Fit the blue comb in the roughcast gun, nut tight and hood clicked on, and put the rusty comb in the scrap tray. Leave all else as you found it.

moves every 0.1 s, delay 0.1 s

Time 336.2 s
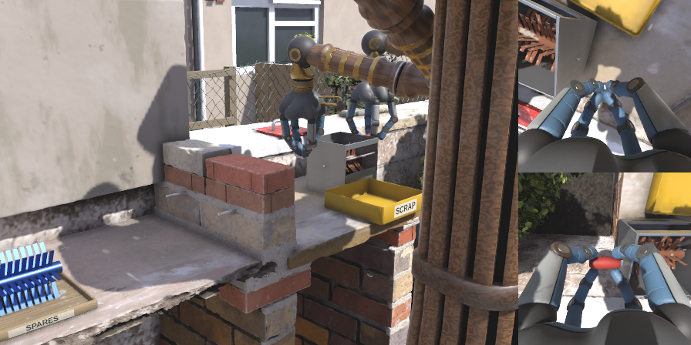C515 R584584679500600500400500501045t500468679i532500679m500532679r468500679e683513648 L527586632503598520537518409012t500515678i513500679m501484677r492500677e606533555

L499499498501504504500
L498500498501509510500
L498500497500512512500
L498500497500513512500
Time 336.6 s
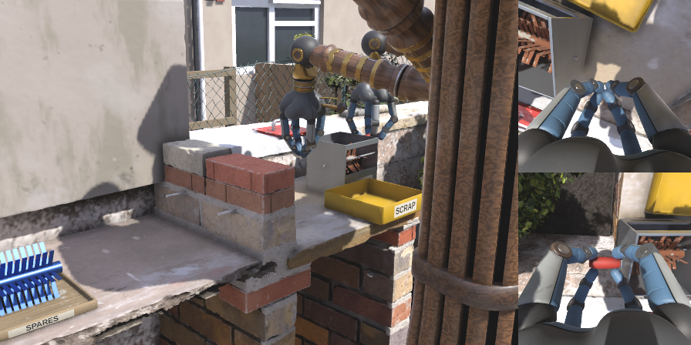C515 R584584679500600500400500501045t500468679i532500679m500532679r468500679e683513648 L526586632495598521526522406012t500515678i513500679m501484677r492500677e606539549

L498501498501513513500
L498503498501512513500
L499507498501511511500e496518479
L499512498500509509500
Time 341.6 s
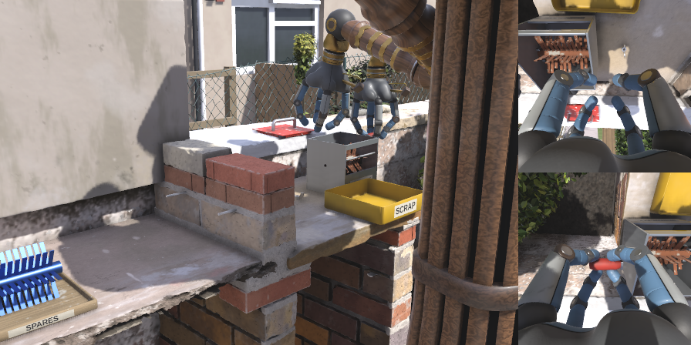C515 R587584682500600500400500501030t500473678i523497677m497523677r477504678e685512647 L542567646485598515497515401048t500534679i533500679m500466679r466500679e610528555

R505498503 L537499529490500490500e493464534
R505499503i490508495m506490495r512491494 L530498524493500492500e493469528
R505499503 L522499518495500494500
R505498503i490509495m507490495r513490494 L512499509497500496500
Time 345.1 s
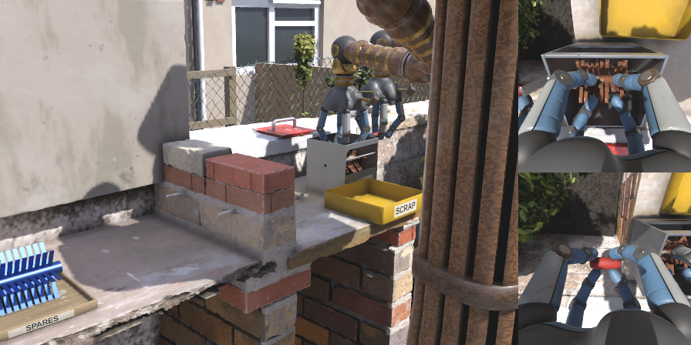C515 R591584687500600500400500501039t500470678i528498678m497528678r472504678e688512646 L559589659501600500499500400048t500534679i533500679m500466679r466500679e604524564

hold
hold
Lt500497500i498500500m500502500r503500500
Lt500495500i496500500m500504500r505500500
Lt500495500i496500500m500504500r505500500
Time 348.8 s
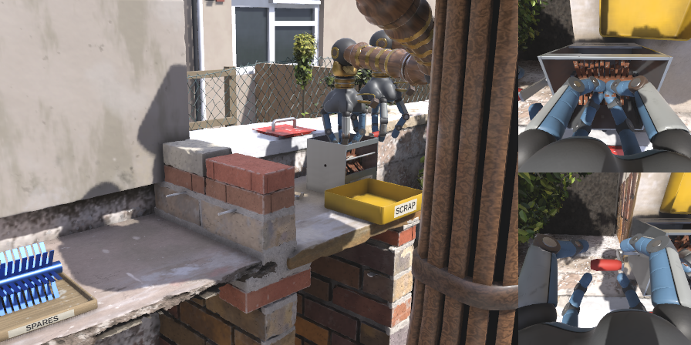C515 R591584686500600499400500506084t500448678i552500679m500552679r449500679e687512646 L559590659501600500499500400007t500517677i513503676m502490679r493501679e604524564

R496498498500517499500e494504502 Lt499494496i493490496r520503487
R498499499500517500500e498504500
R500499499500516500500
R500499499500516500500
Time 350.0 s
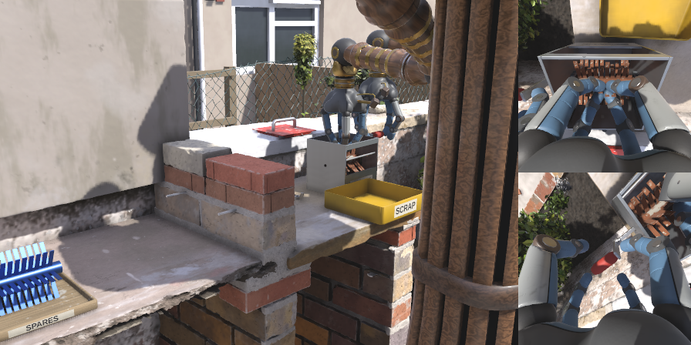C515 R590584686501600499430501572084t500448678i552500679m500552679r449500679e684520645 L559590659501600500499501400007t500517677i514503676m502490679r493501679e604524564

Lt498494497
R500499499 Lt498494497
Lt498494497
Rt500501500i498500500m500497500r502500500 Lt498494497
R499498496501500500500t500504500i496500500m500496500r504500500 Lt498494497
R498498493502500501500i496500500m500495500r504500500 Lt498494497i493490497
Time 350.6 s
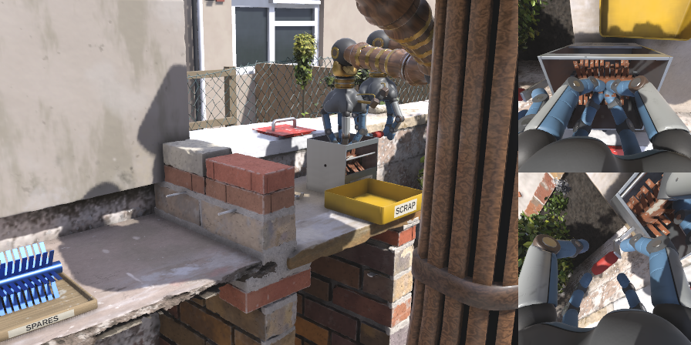C515 R590584686501600499430501572082t500449678i551500679m500551679r449500679e684520644 L559590659501600500499500400007t500517677i514503676m502490679r493501679e604524564

R498498495502500501500t500504500i496500500m500495500r504500500 Lt498494497
Rt500504500i496500500m500495500r504500500 Lt498494497
Ri496500500m500495500r504500500 Lt498494497i493490496
Rt500503500i496500500m500495500r504500500 Lt498492496i491489495m498518489r524505484
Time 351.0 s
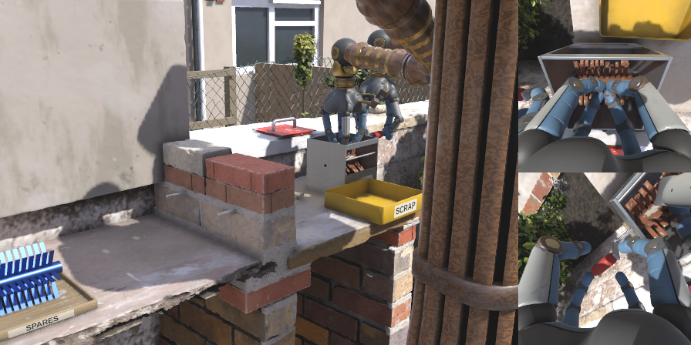C515 R589584685500600501430499572071t500454678i546500679m500545679r455500679e685520644 L559589659501600501499501400007t500517677i514503677m502490679r493501679e604524564

R500499498t500503500i496500500m500495500r504500500 Lt498491495i489489493m498520487r526505482
Rt500503500i496500500m500495500r504500500 Lt498490494i487489492m498522486r528505480
Rt500503500i496500500m500495500r504500500 Lt498492495i490489494m498519488r525505483
Rt500503500i496500500m500495500r504500500 Lt498491495i488489493m498521487r527505481
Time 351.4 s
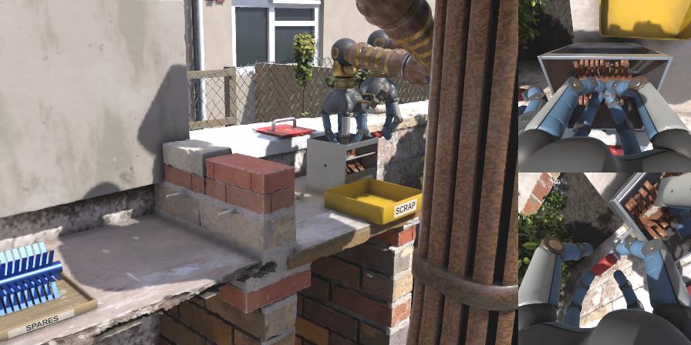C515 R589584685500600501430499572062t500458678i542500678m500540679r459500679e685520644 L559590659501600500499500400006t500516677i514502677m502490679r493501679e604524564

Rt500503501i500501500m500495500r504500500 Lt498495497i493491496m498515491r521505486
Rt500503501i501500500m500495500r499500500 Lt498495497
Rt500504500m500495500r499500500 Lt498494497
Rt500505500m500495500 Lt498493496i492490495m498516489r523505484
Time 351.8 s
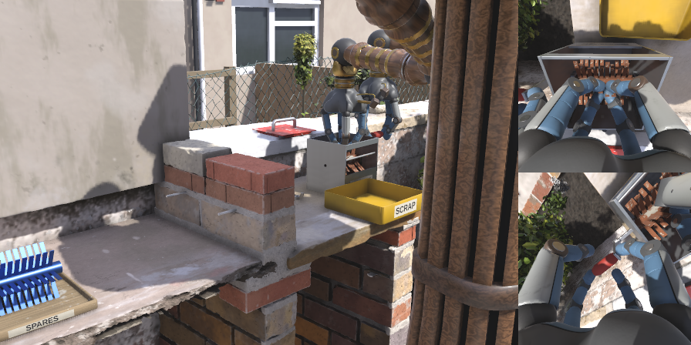C515 R589584685500600501430499572053t500461679i542500679m500534679r461500679e685520644 L559589659501600501499501400007t500517677i514502677m502490679r493501679e604524564

Rt500505500m500495500 Lt498494497i493490496m498515491r522505486
Rt500505500m500495500 Lt498494497
Rt500505500m500495500 Lt498494497
Rt500505500m500495500 Lt498493496i492490495m498517490r523505485
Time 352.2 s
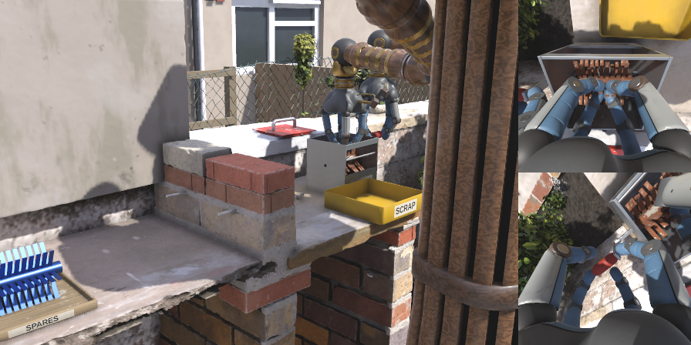C515 R589584685500600501430499572041t500467679i542500679m500528679r460500679e685520644 L559589659501600500499500400007t500517677i514502677m502490679r493501680e604524564

Rt500505500m500495500 Lt498492495i490490494m498519488r525505483
Rt500505500m500495500 Lt498490494i488489492m498521486r527505480
Rt500505500m500494500 Lt498494497i493491496m498515491r522505486
Rt500505500m500494500 Lt498495497
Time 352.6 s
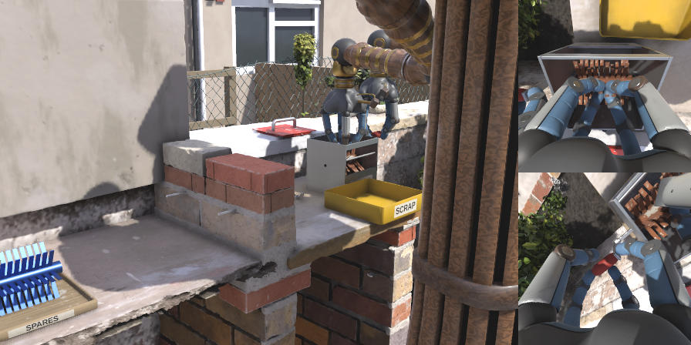C515 R589584685500600501430499572028t500475679i542500679m500522679r460500679e685520644 L559590659501600500499500400006t500516677i514502677m503490678r493501679e604524564

Rt500505500m500494500 Lt498495497
Rt500505500m500494499 Lt498494497
Rt500503499i495500499m500494497r505500499 Lt498494497
Rt500509495i485500495m500484491r515500495 Lt498494497
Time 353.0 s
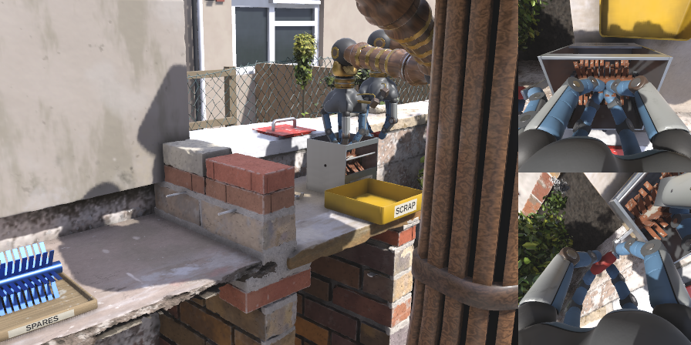C515 R589584685500600501430499572019t500479680i542500679m500518680r460500679e685520644 L559589659500600500499500400007t500517677i514502677m503490679r493501680e604524564

Rt500516490i476500490m500475484r524500490 Lt498494497
Rt500518489i474500488m500473482r525500488 Lt498494497
Ri475500489 Lt498494497
Rt500516490 Lt498494497
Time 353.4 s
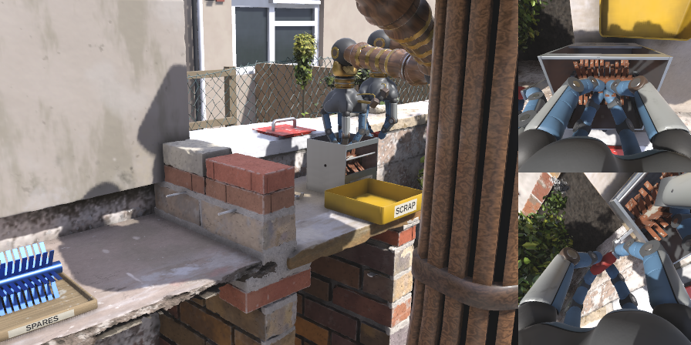C515 R589584685500600501430499572016t500480678i539500678m500516679r463500678e685520644 L559589659500600500499500400007t500517677i514502677m503490679r493501680e604524564

Rr524500489 Lt498494497
Lt498494497
Lt498494497
Lt498494497
R500499499 Lt498494497
R502499501 Lt498494497
R506499504 Lt498494497
R510498508 Lt498494497
R514498512 Lt498494497
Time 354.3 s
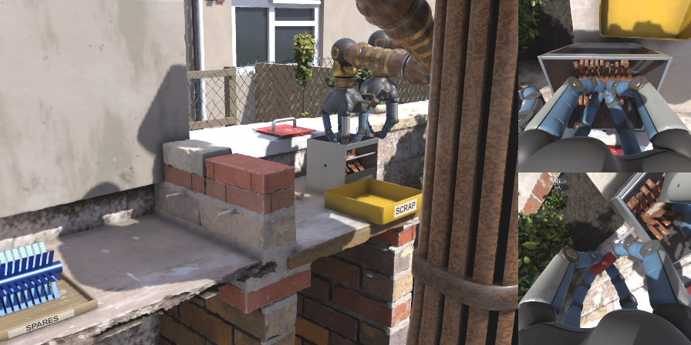C515 R591584687500600501430499572016t500480678i539500678m500516679r463500678e686520643 L559589659501600500499500400007t500517678i514502677m503490679r493501680e604524564

R519499517 Lt498494496r522504485
R522499520e510493498 Lt498494496
R522498520e509492499 Lt498494497
R523498520e508493499 Lt498494497
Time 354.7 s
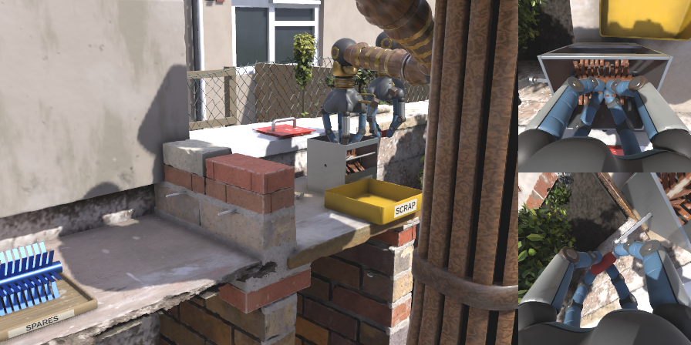C515 R600584695500600501430499572016t500480678i539500678m500516679r463500678e690518642 L559589659501600500499500400007t500517677i514502677m503490679r493501679e604524564

R523498520e507494499 Lt498494497
R522498521e506495499 Lt498494497
R522498520e505495499 Lt498494497
R521498518e504494500 Lt498494497
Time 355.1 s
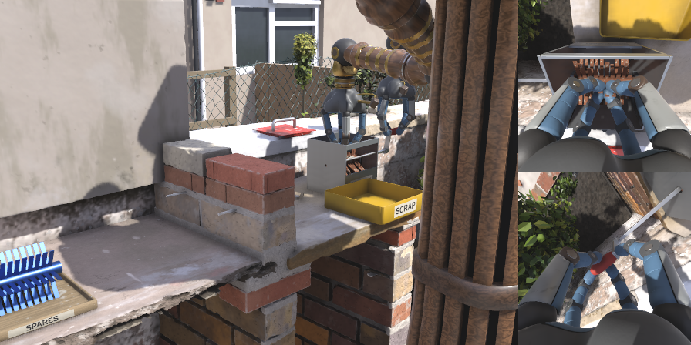C515 R610584705500600500430499572016t500480678i539500678m500516679r463500678e694515641 L559589659501600500499500400007t500517677i514502677m503490679r493501679e604524564

R516498514 L499496498t498494497
R510498509 L499491498t498494497
R504498503500496500500 L500483499t498493496i492490496m497517490r523505485
R500497500500492499500 L500475498t498492495i490490494m497519488r525505483
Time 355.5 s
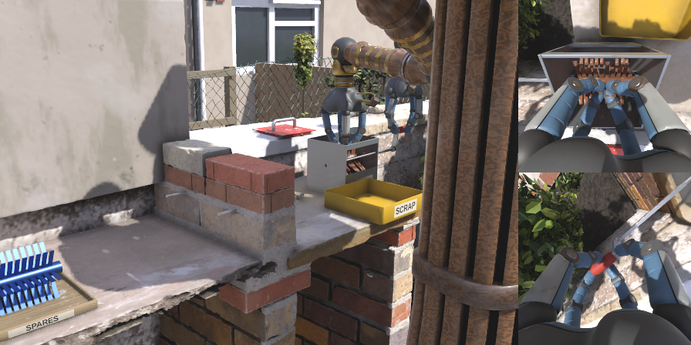C515 R616584711500600501430499572016t500480678i539500678m500516679r463500678e695514641 L559588659501600500499500400007t500517678i514502677m503490679r493501680e604524564

R498498499500488497500 L500466498t498491494i487490492m497521486r527504480
R498498499500484497500 L500461499t498490494i487490492m498522485r528504479e503481509
R498498500500483497500 L499460499t498491494e503480509
R497497500499483497500 L500460499t498491495e503478509
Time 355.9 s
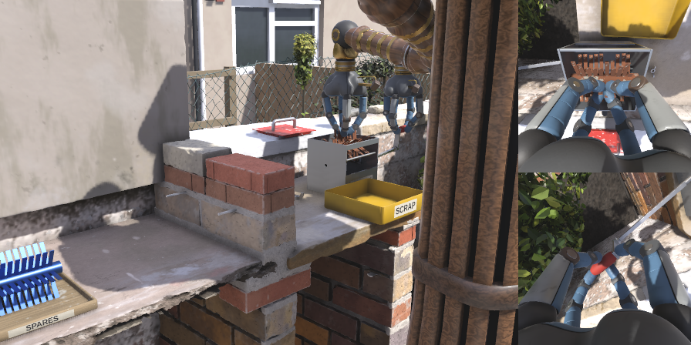C515 R616584712503600501417503555016t500480678i539500678m500516679r463500678e693510644 L559573659501600501499501400006t500516677i514502677m502490678r493501679e607516567

R497498499499482497500 L499460499t498491495e507468510
R498498499500482497500 L499461499t498491495i488489493r528505479e510458510
R498497499500483497500 L500468498t498491495e506469507
R498497499499483496500 L501476498t498491495e501483505
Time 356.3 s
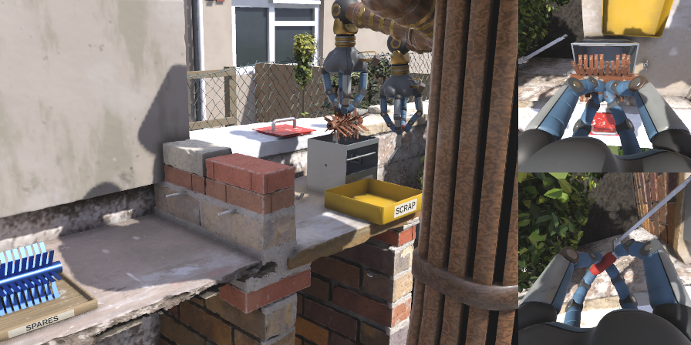C515 R615584712507600501406507533016t500480678i539500678m500516679r463500678e692508646 L559558659501600501499501400006t500516677i514502677m502490678r493501679e610505569

R497498499499482496500 L500487498t497491495r529505479e498494504
R497498500499482497500 Lt497491495e498497503
R498498500499483497500 Lt497491495i489489493
R498497499499484497500 Lt497491495
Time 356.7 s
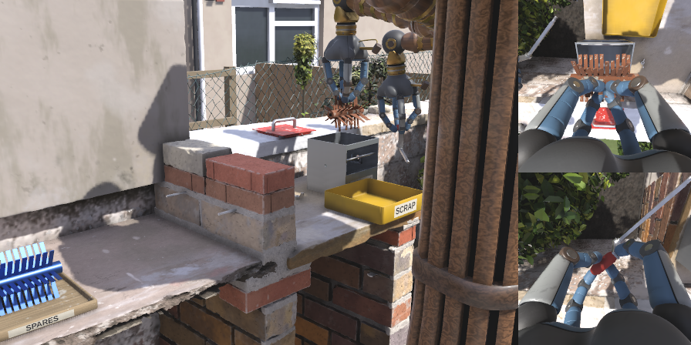C515 R614584713513599503401513503016t500480678i539500678m500516679r463500678e689503649 L559552659501600500499500400006t500516677i514502677m502490678r493501679e611500570

R498497499500487497500 Lt497491495
R499498499500490498500 Lt497491495r529505478
Lt497491495
Lt497491495
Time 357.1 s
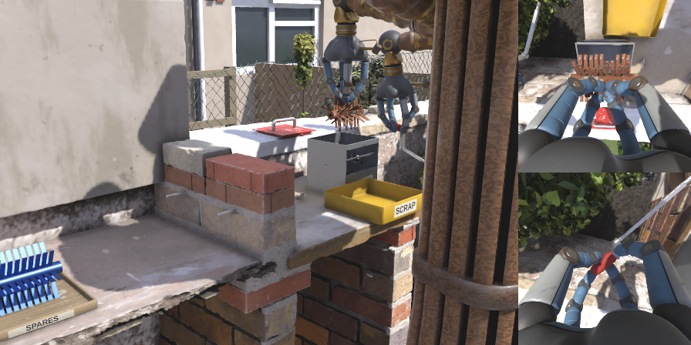C515 R614584713516599505403516484016t500480678i539500678m500516679r463500678e688501650 L559552659501600500499500400006t500516677i514502677m502490678r493501679e611500570

R500498498500500500500 Lt497491495
Lt497492495
Rt500516491i475501489m500473482 Lt497492495
Lt497491495
Lt497491496
R500497498 Lt497491496
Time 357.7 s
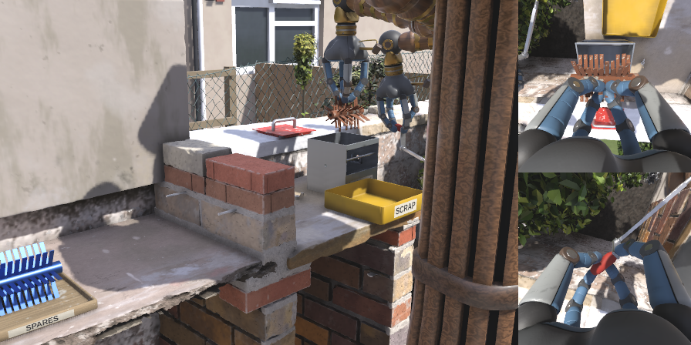C515 R614584713516599505403516484016t500480678i539500678m500516679r463500678e688501650 L559552659501600500499500400006t500516677i514502677m502490678r493501679e611500570

Lt497491495
Lt497491495
Lt497492495
Lt497492495
L499498499t497492495e494507503
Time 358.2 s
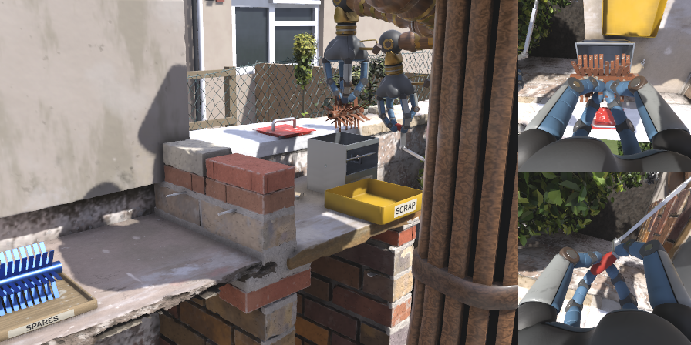C515 R614583713516599505403516484016t500480678i539500678m500516679r463500678e688501650 L559552659501600500499500400006t500516677i514502677m502490678r493501679e611500570

Lt497491495e490517503
Lt497491495i489489494e487523503
Lt497492495e484526503
Lt497492495e483525503
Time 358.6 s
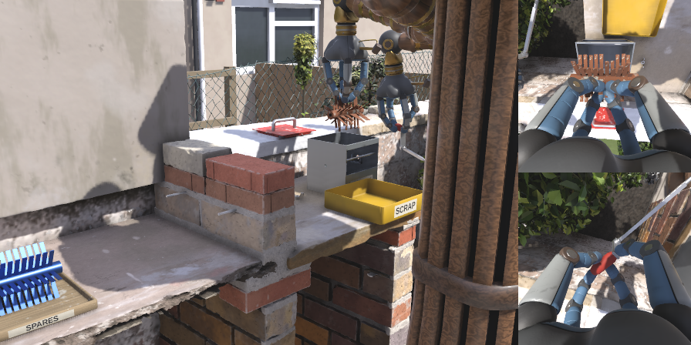C515 R614583713516599505403516484016t500480678i539500678m500516679r463500678e688501650 L559552659500600500499500400006t500516677i514502677m502490678r493501679e608507570

Lt497492495e483523503
Lt497492495e483520504
Lt497492496e484517504
Lt497492496
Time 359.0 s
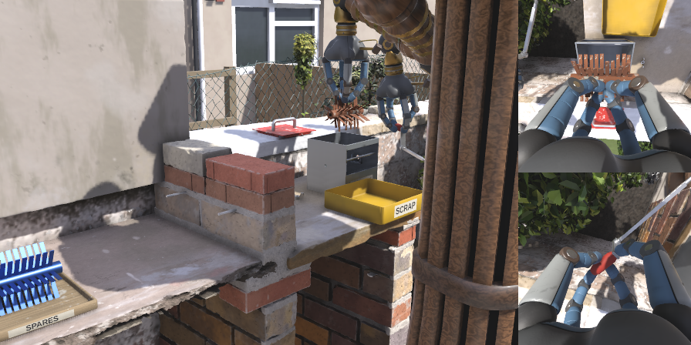C515 R614583713516599505403516484016t500480678i539500678m500516679r463500678e688501650 L559552659500600500499500400006t500516676i514502677m503490678r493501679e600520571

Lt497492496
L500498498t497491495
Lt497491495r530504478
Lt497492495
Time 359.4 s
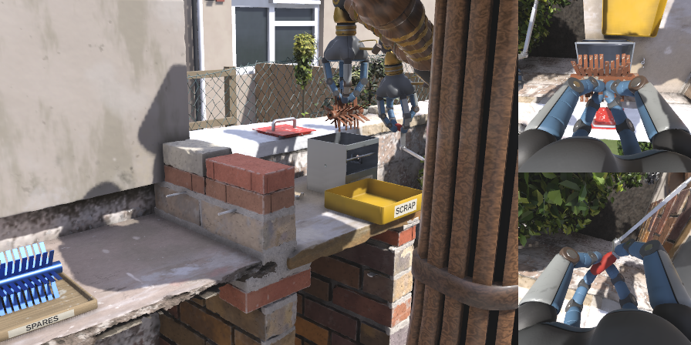C515 R614583713516599505403516484016t500480678i539500678m500516679r463500678e688501650 L559552659501600500499500400006t500516677i514502677m503490678r493501679e599521571

Lt497492495
L501498489500498500500t497492495e505499496
L504499477500495500500t497492496e514500487
L507498464500491500500t497492496e527495478
L509498453500488500500t497492496e539486469
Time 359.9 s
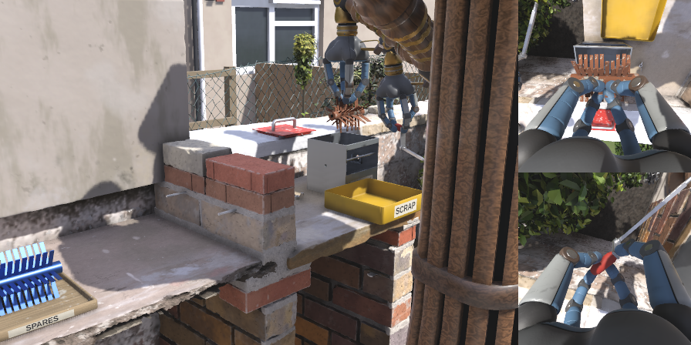C515 R614583713516599505403516484016t500480678i539500678m500516679r463500678e688501650 L560552653501600501504501400006t500516677i514502677m503490678r493501679e607521564

L511499448500487501500t497492495e544478464
L511500447499486501500t497492495e544471462
L509504450498486500500t497492495e538467466
L508508455497487499500t497492496e530469471
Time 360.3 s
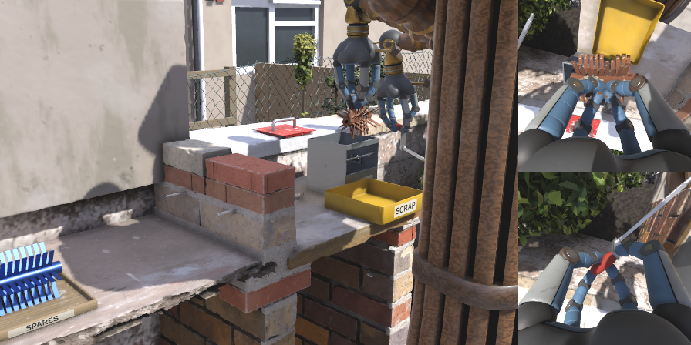C515 R614583713516599505403516484016t500480678i539500678m500516679r463500678e688501650 L565553633501600502522502402006t500516677i514502677m503490678r493501679e622513551

L505515464496488494500t497492496e517477485
L503523473494490489500t497492496e504488501
L502528479494491486500t497492495e495495512
R499499499 L501531482494491485500t497492495e493497515
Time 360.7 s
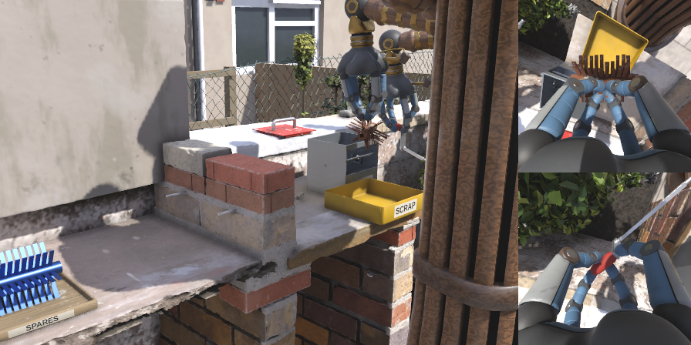C515 R614583713516599505403516484016t500480678i539500678m500516679r463500678e688501650 L568562616513599497540492409006t500516677i514502677m503490678r493501679e630504544

L501531483494491485500t497492495
L501531484495491485500t497492496
L500533486496494487500t497492496
L499535490497496489500t497492496
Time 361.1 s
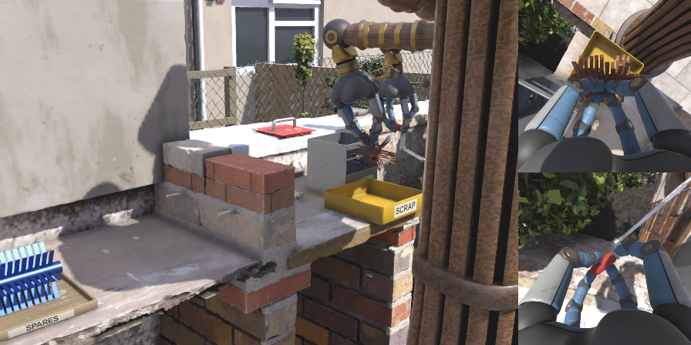C515 R614583713516599505403516484016t500480678i539500678m500516679r463500678e688501650 L570575610533594493548476416006t500516677i514502677m503490678r493501679e627504549

L499536494498498491500t497492496e486503519
L499535497499500493500t497492495e486503518
L499529499499500495500t497492495e488508512
L499523498t497492495e491503510
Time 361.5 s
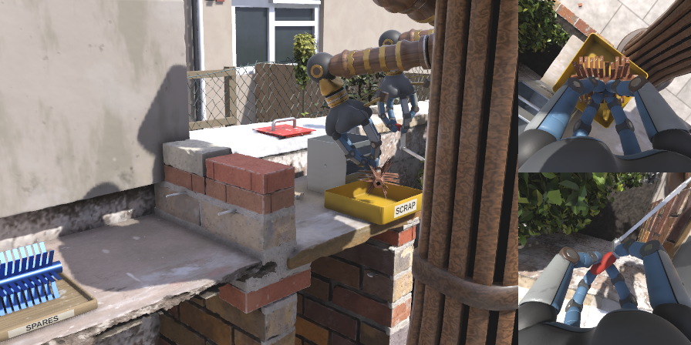C515 R614584713516599505403516484016t500480678i539500678m500516679r463500678e688501650 L570593608548587490547466418006t500516677i514502677m503490678r493501679e620508557

L499515498500500499500t497492496e495498508
L500507499t497492496e496500505
L499502499t497492496e498501502
Lt497492495i489488493e499500501
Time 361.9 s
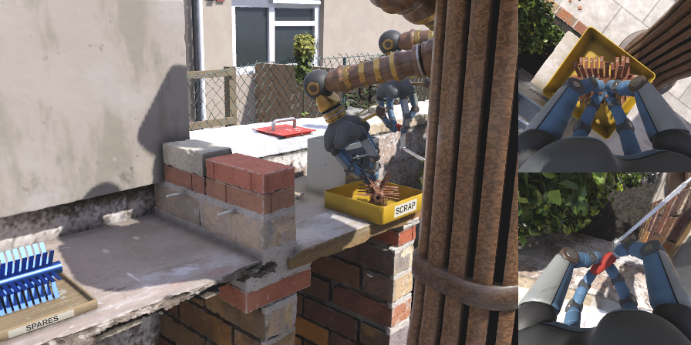C515 R614583713516599505403516484016t500480678i539500678m500516679r463500678e688501650 L570600607549587490546464419006t500516677i514502677m503490678r493501679e618508559

Lt497492495
Lt497492495
Rt500515492m500472481 L499500499t498493496i490491494m498518488r526503481
Lt499497499i496496498m499508496r511502494
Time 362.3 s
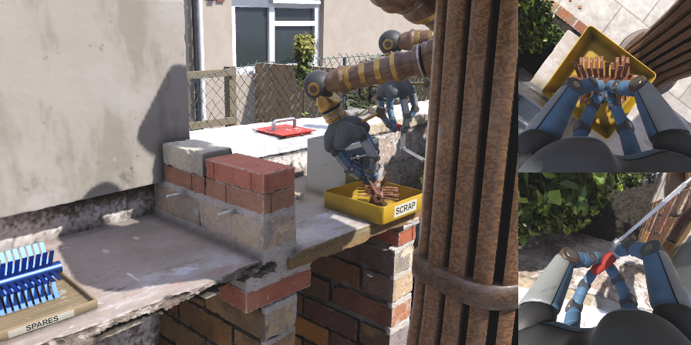C515 R614583713516599505403516484016t500480678i539500678m500516679r463500678e688501650 L570600607549587490546465419006t500516677i514502677m502490678r493501679e618508559

Lt500501500i501500500m500499500r499500500
Lt500501500
Lt500502499i502499500m500499499r499500499
Lt500502500i502499500m500499499r499501499
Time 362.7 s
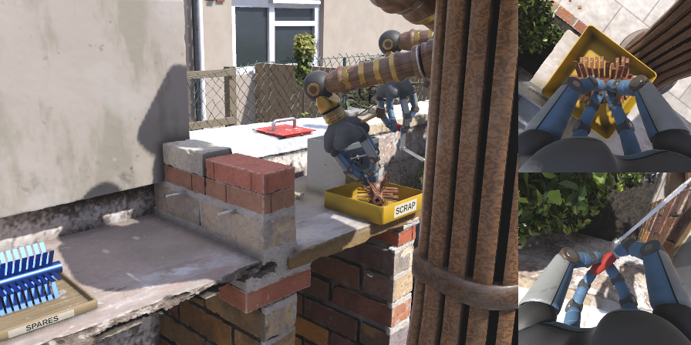C515 R614583713516599505403516484016t500480678i539500678m500516679r463500678e688501650 L570600608549587490546465419011t500518677i515503677m502488679r490500680e618508559

Lt500505500i505499500m500496499r496501499
Lt500511501i512498501m499486500r484500498
Lt500512501i513498501m498483500r476500497
Lt500507502i509499502r476500498
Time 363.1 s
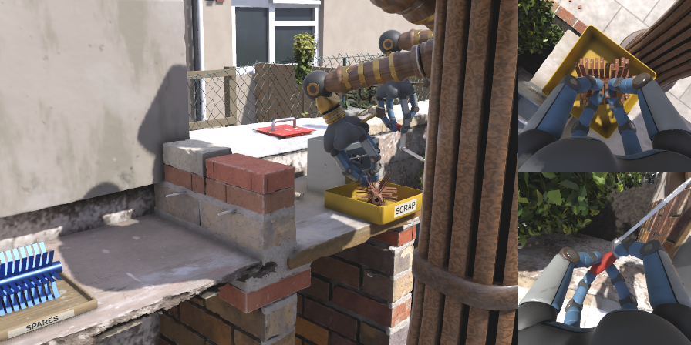C515 R614583713516599505403516484016t500480678i539500678m500516679r463500678e688501650 L570600608549587490546465419021t500524677i521501677m502483678r485501679e618508559

Rr523501489 Lt500501501m499493501r489500501
Lr500500502
hold
Lr504500501
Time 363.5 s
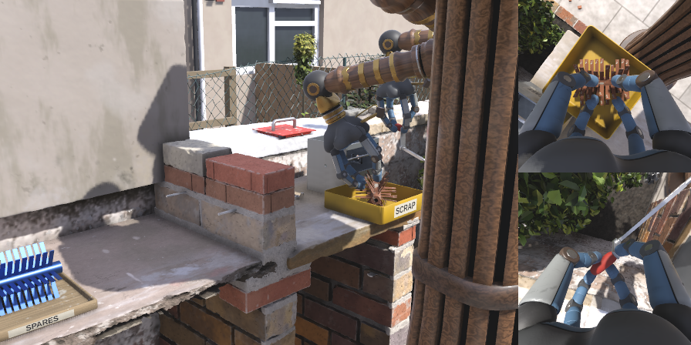C515 R614583713516599505403516484016t500480678i539500678m500516679r463500678e688501650 L570600608549587490546465419040t500530679i530500679m500470679r467500678e618508559

hold
L497494499
L493487500
L487480499e496502504
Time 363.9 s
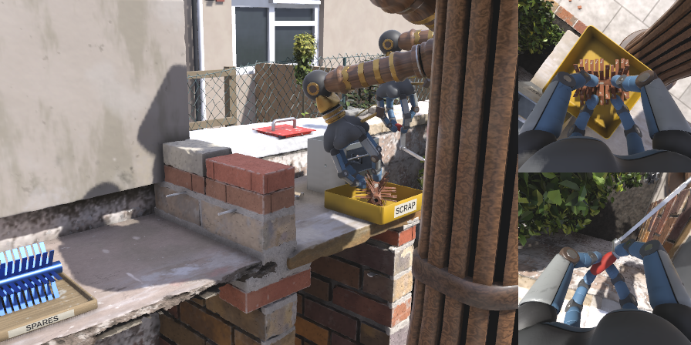C515 R614583713516599505403516484016t500480678i539500678m500516679r463500678e688501650 L570599608549587490546465419040t500530679i530500679m500470679r470500679e618508559

L482475496e494505505
L476475488501502502500e495496508
L470476479502504504500e497494507
L466477472501505505500e496500505
